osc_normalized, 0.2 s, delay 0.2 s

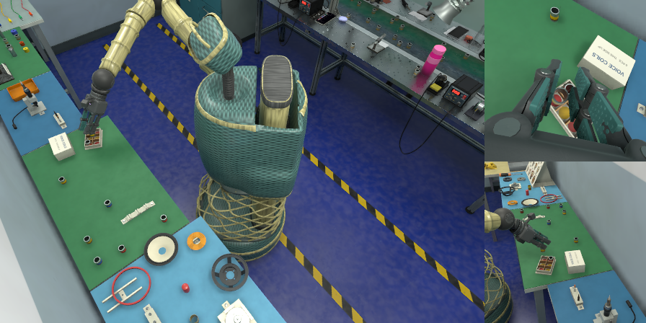R 676 30 918, 39 56 -73, 82 -57 0, 22. Camera -46 938 1987, 3 -58 -81, -100 -5 1

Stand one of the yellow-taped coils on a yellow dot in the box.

[0.051, -0.030, -0.058, 0.000, -0.002, 0.040, 0.67]
